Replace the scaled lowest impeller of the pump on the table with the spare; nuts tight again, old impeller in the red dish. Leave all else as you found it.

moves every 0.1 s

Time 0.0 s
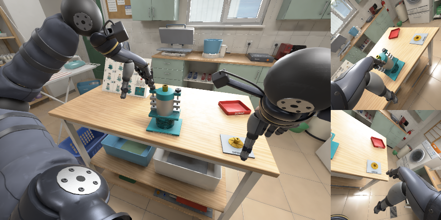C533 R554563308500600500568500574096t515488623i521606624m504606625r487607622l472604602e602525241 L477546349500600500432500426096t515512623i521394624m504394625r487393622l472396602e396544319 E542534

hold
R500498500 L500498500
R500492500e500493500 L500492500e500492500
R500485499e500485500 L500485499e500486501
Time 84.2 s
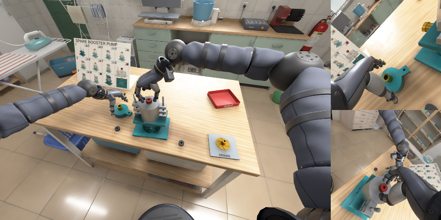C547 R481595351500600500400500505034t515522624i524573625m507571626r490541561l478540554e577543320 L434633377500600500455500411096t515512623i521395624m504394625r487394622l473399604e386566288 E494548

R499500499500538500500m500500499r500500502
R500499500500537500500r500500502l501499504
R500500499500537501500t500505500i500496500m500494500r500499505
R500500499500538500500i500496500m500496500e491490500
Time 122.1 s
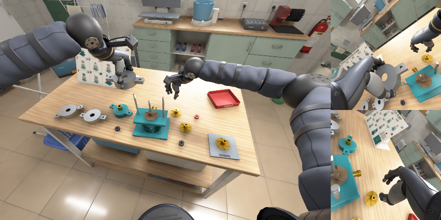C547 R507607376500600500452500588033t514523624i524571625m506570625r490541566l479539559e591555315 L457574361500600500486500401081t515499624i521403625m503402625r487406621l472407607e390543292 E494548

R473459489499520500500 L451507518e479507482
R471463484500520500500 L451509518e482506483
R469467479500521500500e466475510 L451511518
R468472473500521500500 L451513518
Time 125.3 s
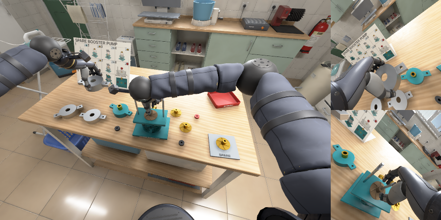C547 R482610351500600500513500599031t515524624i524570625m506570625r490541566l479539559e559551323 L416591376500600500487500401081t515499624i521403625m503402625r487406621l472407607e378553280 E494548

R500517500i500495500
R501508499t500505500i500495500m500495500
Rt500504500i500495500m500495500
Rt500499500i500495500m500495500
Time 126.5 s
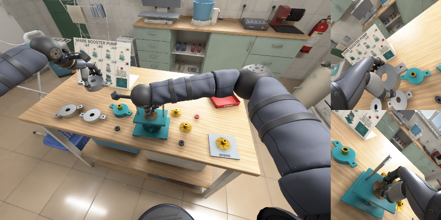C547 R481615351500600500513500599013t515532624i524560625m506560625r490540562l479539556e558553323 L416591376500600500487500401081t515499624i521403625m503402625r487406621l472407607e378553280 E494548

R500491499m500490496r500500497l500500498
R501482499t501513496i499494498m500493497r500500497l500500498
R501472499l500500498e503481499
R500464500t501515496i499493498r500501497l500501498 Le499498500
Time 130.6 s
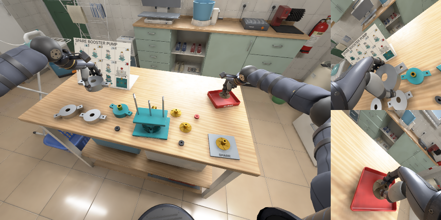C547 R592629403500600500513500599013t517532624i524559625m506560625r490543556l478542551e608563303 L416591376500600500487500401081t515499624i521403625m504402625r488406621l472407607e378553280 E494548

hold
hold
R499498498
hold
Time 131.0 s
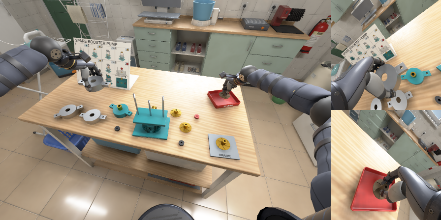C547 R591629403500600500513500599013t516532624i524559625m506560625r490543556l478542551e608563302 L416591376500600500487500401081t515499624i521403625m504402625r488406621l472407607e378553280 E494548

hold
R501499500
hold
R500503500
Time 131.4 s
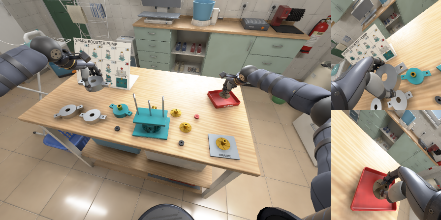C547 R592629403500600500513500599013t516532624i524559625m506560625r490543556l478542551e608563302 L416591376500600500487500401081t515499624i521403625m504402625r488406621l472407607e378553280 E494548

R500509499
R500515499
R500521499
R500521499
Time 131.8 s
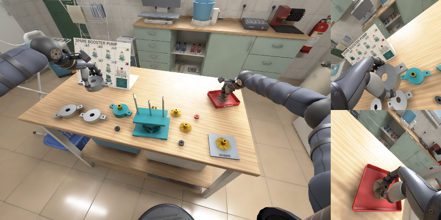C547 R592637403500600500513500599013t516532624i524559625m506560625r490543556l478542551e607566303 L416591376500600500487500401081t515499624i521403625m504402625r488406621l472407607e378553280 E494548

R500515500
R500508500t500510498i499496499m500495498
R500503499500499500500t500501500i500499500m500499500
Rt500499500i500502500m500502500
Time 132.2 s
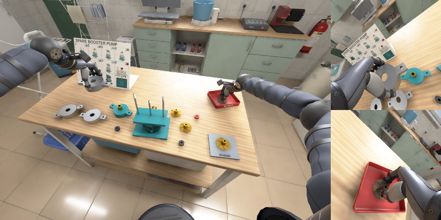C547 R592640403500600500512500599015t516530625i524560625m507561625r490543556l478542551e606568304 L416591376500600500487500401081t515499624i521403625m504402625r488406621l472407607e378553280 E494548

Rt500498500i500503500m500503500
Rt500497500i500504500m500504500
Rt500493500i500508500m500509500r500499502l500499501
Rm500507500r500500504l501497503
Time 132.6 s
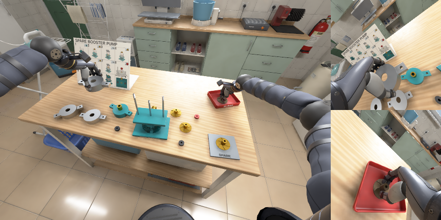C547 R592640403500600500512500599027t516526625i524567625m507568625r490542557l478541551e606568303 L416591376500600500487500401081t515499624i521403625m504402625r488406621l472407607e378553280 E494548

Rt500496500i500505500r500499504l501498505
R500498500r500498507
R500493500i500501500l500500502
R500486500r500499504l500501503
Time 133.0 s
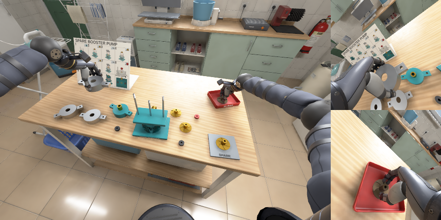C547 R592638403500600500512500599032t516523625i524570625m507570625r490540564l478539556e606568303 L416591376500600500487500401081t515499624i521403625m504402625r488406621l472407607e378553280 E494548

R499480496500499500500r500500502e508488495
R498477490500497500500t499500500l500500503e513485491
R494479478500495500500r500500501
R490482465500494500500
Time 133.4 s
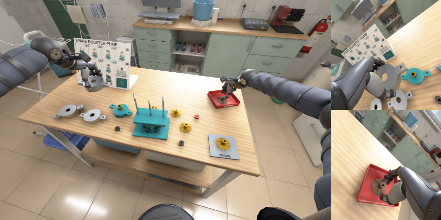C547 R590630396500600500507500600032t515523625i524570625m507570625r490540566l478539559e612562299 L416591376500600500487500401081t515499624i521403625m504402625r488406621l472407607e378553280 E494548

R488486456500493501500
R486489452500492501500l501500501
R485493450499491500500
R485496449499491500500
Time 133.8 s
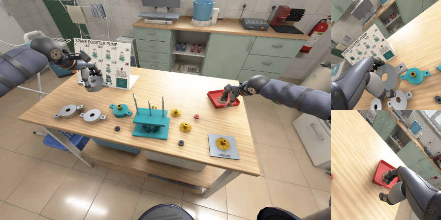C547 R583625376500600501495499600032t515523625i524570625m507570625r490540566l479539560e624559285 L416591376500600500487500401081t515499624i521403625m504402625r488406621l472407607e378553280 E494548

R486498449499491501500
R486498449499491501500
R485500449499491500500
R485501450499492500500
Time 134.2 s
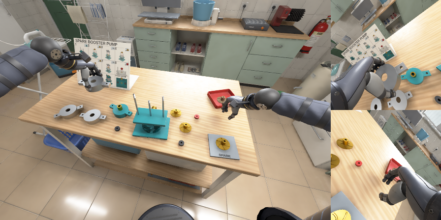C547 R577625354500600500482500598032t515523625i524570625m507570625r490540566l479539560e631558271 L416591376500600500487500401081t515499624i521403625m504402625r488406621l472407607e378553280 E494548

R485502450500492501500
R485504450500491501500
R486506452499491500500
R488508456499492500500
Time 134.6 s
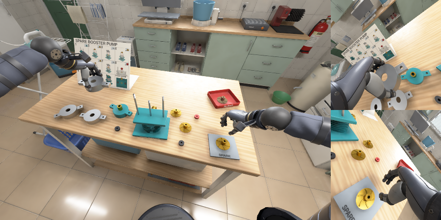C547 R571626333500600501470499595032t515523625i524570625m507570625r490540566l479539560e635556258 L416591376500600500487500401081t515499624i521403625m504402625r488406621l472407607e378553280 E494548

R491510468499494500500
R494510480499496500500
R497507491
R499503497
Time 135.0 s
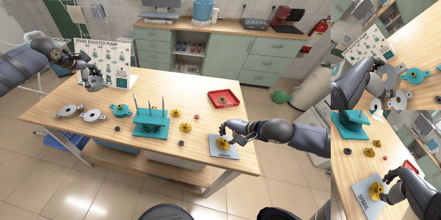C547 R569630325500600500465500594032t515523625i524570625m507570625r490540566l479539560e636555253 L416591376500600500487500401081t515499624i521403625m504402625r488406621l472407607e378553280 E494548

hold
hold
Lt501467497i498521501m501510500r501506501
hold
hold
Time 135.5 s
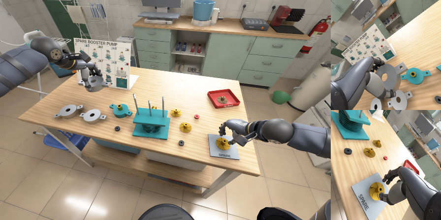C547 R568630325500600500465500594032t515523625i524570625m507570625r490540566l479539560e636555254 L416591376500600500487500401081t515499624i521403625m504402625r487406622l472407607e378553280 E494548

hold
hold
R501500500
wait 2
R501505499
R501510499
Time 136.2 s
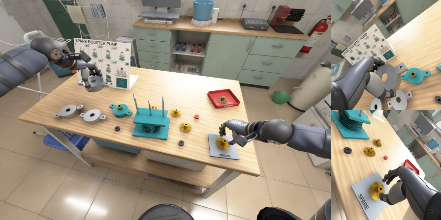C547 R569632325500600500465500594032t515523625i524570625m507570625r490540566l479539560e636555254 L416591376500600500487500401081t515499624i521403625m504402625r487406622l472407607e378553280 E494548

R501514500
R501517500t500505500i500497500m500496500
R500516500t500506500i500496500m500495500
R500511500t500506500m500495500
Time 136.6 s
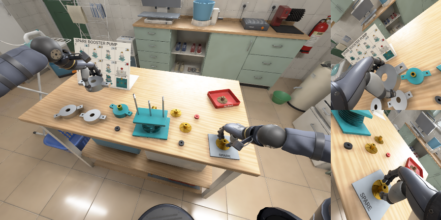C547 R569638325500600500465500594026t515526625i524568625m507567625r490540566l479539560e635557256 L416591376500600500487500401081t515499624i521404625m504402625r487406622l472407607e378553280 E494548

R500505499t500505500i500496500m500495500
R500501499t500505500i500496500m500495500
Rt500505500m500495500
Rt500499500i500496501m500495500
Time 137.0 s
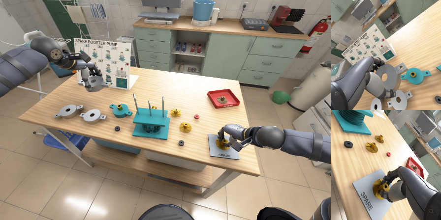C547 R569639325500600500465500594017t515531625i524563625m507562626r490540566l479539560e635557257 L416591376500600500487500401081t515499624i521404625m504402625r487406622l472407607e378553280 E494548

Ri500496500m500499499
Ri500495500m500500499
Rt500504499i500498499m500498499
Rt501512497i499496499m499495499r500500499l500500499
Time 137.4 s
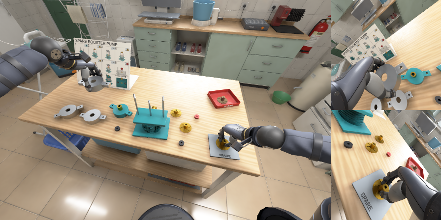C547 R569639325500600500465500594017t515529625i524560626m507561625r490540566l479539560e635557257 L416591376500600500487500401081t515499624i521403625m504402625r487406622l472407607e378553280 E494548

Rt501515496i499495498m499493498r500500497l500500497
Rt501513497
Rt501513497i498493498r500500497
Rt502515495m500493497r500500497l501501498
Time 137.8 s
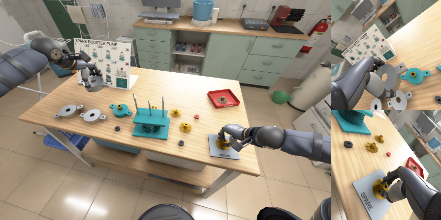C547 R569639325500600500465500594013t515532625i524560625m506559625r490540563l479539557e635557257 L416591376500600500487500401081t515499624i521403625m504402625r487406622l472407607e378553280 E494548

R500498500l501501498
R500492500r500500497l501501498 Lt500467497i499521501r501505500
R499483500501501500500t501514496i499492497r500500497l500500498
R498470500500503500500
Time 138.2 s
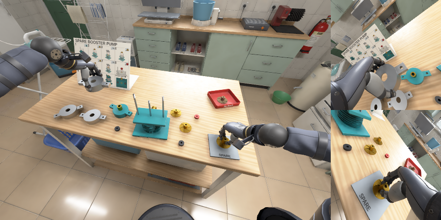C547 R569634325500600500466500594013t515532624i524561626m506559625r490540560l479540554e636556255 L416591376500600500487500401081t515499624i521404625m504402625r487406622l472407607e378553280 E494548

R496458501500504500500i499491497r500501497l500500498
R491452502500505500500t501517494i498491497m500492496l500501498
R486451503500506500500t502519494i498490497m500491496
R480452506500506500500t502520493r500501499l500501498
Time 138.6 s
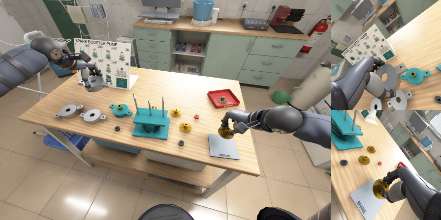C547 R564613327500600500474500597012t514532624i524560625m506559625r490541557l478541552e636554254 L416591376500600500487500401081t515499624i521404625m504402625r487406622l472407607e378553280 E494548

R475454508500506500500
R470458509499506500500m499490495r500501499
R466461509499506500500
R462465511500506500500
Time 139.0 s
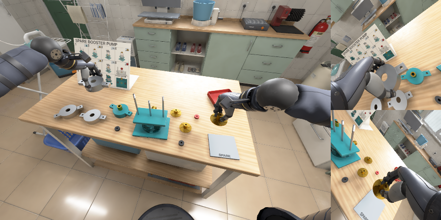C547 R551595330500600500483500599012t514533624i524560626m506559625r490542556l478542551e631555271 L416591376500600500487500401081t515499624i521404625m504402625r487406622l472407607e378553280 E494548

R460468512500506500500e471477555 Le499500500
R457472512500506500500e467471553
R456474513501506500500e461477550
R454478512500505500500
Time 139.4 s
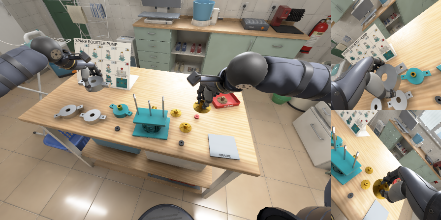C547 R532584336499600500492500600012t514533624i524560626m505559625r490542556l478542551e616546295 L416591376500600500487500401081t515499624i521404625m504402625r487406622l472407607e378553280 E494548

R453480513500505500500
R452484513500506500500i497489496r499501499
R451487514501506500500
R451489514501506500500e446485526
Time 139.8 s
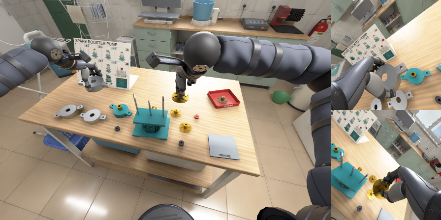C547 R511577342500600500501500600012t514533624i524560626m505559625r490543556l478542551e594540312 L416591376500600500487500401081t515499624i521404625m504402625r487406622l472407607e378553280 E494548

R451491513500506500500
R451494513500506500500
R451497514501506501500
R457502512501505501500
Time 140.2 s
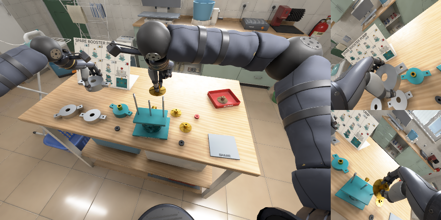C547 R489575349500600500510500600012t514533624i524560626m505559625r490543556l478542550e570536320 L416591376500600500487500401081t515499624i521404625m504402625r487406622l472407607e378553280 E494548

R466507509501504500500
R480513505
R493519502e492507502
R500520500500500501500
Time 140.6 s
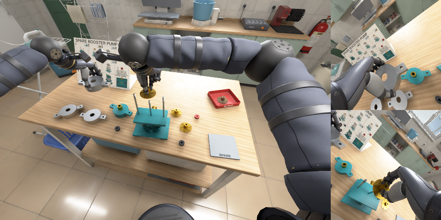C547 R482582351500600500513500599012t514533624i524560626m505559625r490543556l478542550e560538322 L416591376500600500487500401081t515499624i521404625m504402625r487406622l472407607e378553280 E494548

R501517500
R501510500
R500503499
hold
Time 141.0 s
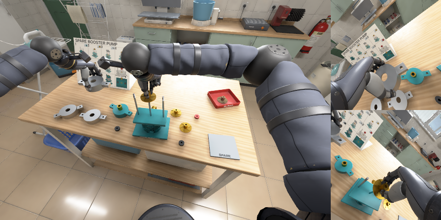C547 R481586351500600500513500599012t514533624i524560626m505559625r490543556l478542550e560541322 L416591376500600500487500401081t515499624i521404625m504402625r487406622l472407607e378553280 E494548

hold
hold
hold
hold
R501505499502501500500
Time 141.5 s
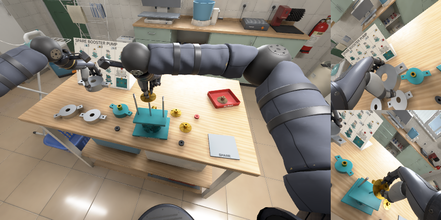C547 R481586351500600500513500599012t514533624i524560626m505559625r490543556l478542550e560541322 L416591376500600500487500401081t515499624i521404625m504402625r487406622l472407607e378553280 E494548

R501510498504501500500t502518494
R501510498
R501507499
R501507499
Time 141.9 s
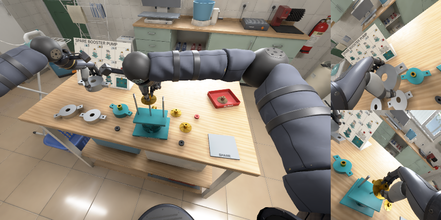C547 R482590351500600503513497599012t514533624i524560626m505559625r490543556l478542550e560543323 L416591376500600500487500401081t515499624i521404625m504402625r487406622l472407607e378553280 E494548

R500506499
R500503500
hold
hold
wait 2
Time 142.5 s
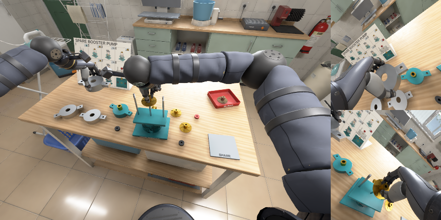C547 R482592351500600503513497599012t514533624i524560626m505559625r490543556l478542550e560544323 L416591376500600500487500401081t515499624i521404625m504402625r487406622l472407607e378553280 E494548

R501507499
R500516499
R500524499e500510501
R500527500e499512501
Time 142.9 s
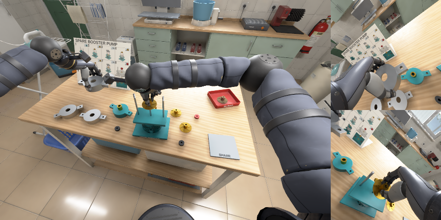C547 R482599351500600503514497599012t514533624i524560626m505559625r490543556l478542550e560547323 L416591376500600500487500401081t515499624i521404625m504402625r487406622l472407607e378553280 E494548

R500528499e500515501
R500528499e500516501
R500525499e500514500
R501522499e500510500 Li498522501m500510500r502505500
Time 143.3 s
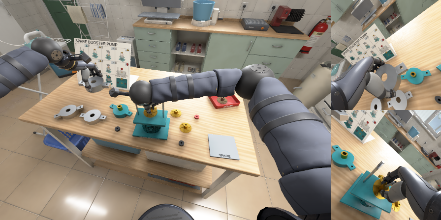C547 R482611351500600503513497599012t514533624i524560626m505559625r490543556l478542550e559554323 L416592376500600500487500401081t515499624i521404625m504402625r487406622l472407607e378553280 E494548

R500515500
R500511500t501514496i498491497m500492497
R500505499500499500500t500505499i499497499m500497499
Rt500499500i500501500m500501500
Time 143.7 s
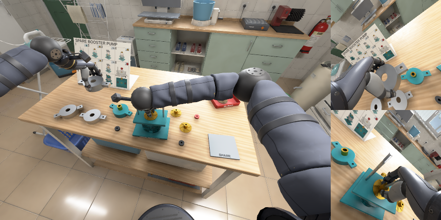C547 R482616351500600503513497599013t514532624i523560626m505559625r490543556l478542550e559556323 L416591376500600500487500401081t515499624i521404625m503402625r488406622l472407607e378553280 E494548

R501501499500499500500t500498500i500502500m500502500
Rt500497500i500503500m500503500
Rt500496500i500504500m500504500
Rt501492500i500510500m500510500r500498504l500499504
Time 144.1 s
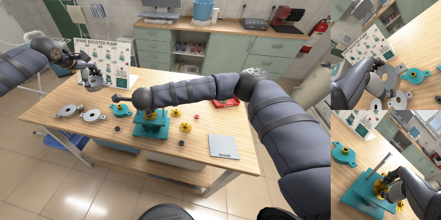C547 R482616351500600503512497599019t514529624i524564626m505562625r490543556l478542550e559556323 L416591376500600500487500401081t515499624i521404625m503402625r488406622l472407607e378553280 E494548

Rt501494500i500507500m501508500r500499503l500499503
Rr500498507l501498506
R500499500r500499504l500499502
R500493500l500500502
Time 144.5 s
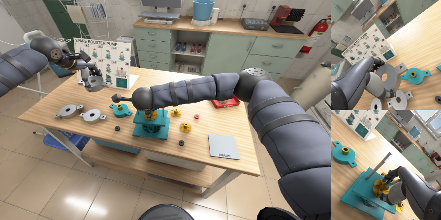C547 R482616351500600503512497599033t515523624i524571626m506570625r490541562l478540556e559556323 L416591376500600500487500401081t515499624i521404625m503402625r488406622l472407607e378553280 E494548

R500485499r500500502l500500502
R500472499499500500500
R500461500498500500500r500500502
R501454500498500500500r500500502l501500502e502475499
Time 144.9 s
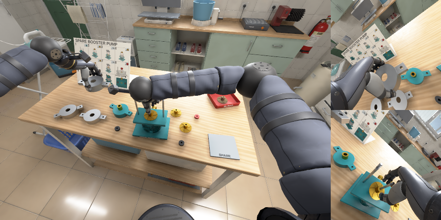C547 R482607350500600502512498599033t515523624i524571626m506570625r490541564l478540557e560551323 L416591376500600500487500401081t515499624i521404625m503402625r488406622l472407607e378553280 E494548

R501453500498500500500e503472498
R502458504499495500500r500500502 L503493498
R505467510500490500500l500499501 L508486496
R511480520500487500500 L521480492
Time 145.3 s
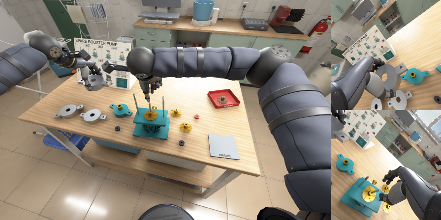C547 R483587353500600500505500600033t515523624i524571626m506570625r490540566l479539559e563541322 L418589375500600500487500401081t515499624i521404625m503402625r488406622l472407607e378552280 E494548

R518492528500485500500 L535478487
R525506532500483500500 L544479484e508487509
R530518533500481500500 L549482482e509486509
R532529529500479501500 L551486481
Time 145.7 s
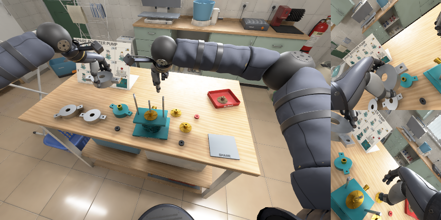C547 R492589366500600500479500598033t515523624i524571626m506570625r490540566l478539560e576545320 L435580369500600500487500401081t515499624i521404625m503402625r488406622l472407607e381547283 E494548

R532534524500479501500e536521490 L550488481
R531538518500479500500 L551490480
R529542513501479500500 L551492480
R526546508501480501500 L551494480
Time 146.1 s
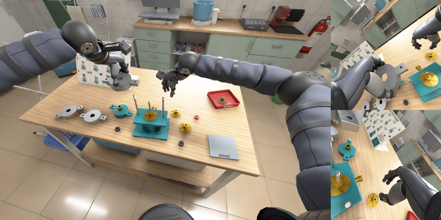C547 R505606375500600500449500586033t515523624i524571626m506570625r490540566l478539560e589556316 L457577360500600500487500401081t515499624i521404625m503402625r488406622l472407607e388544290 E494548

R524546506500480501500 L551495480
R519546503500480500500 L548499481
R513544501501481500500 L544502483
R507535499501486500500e501515497 L531506488e520498511
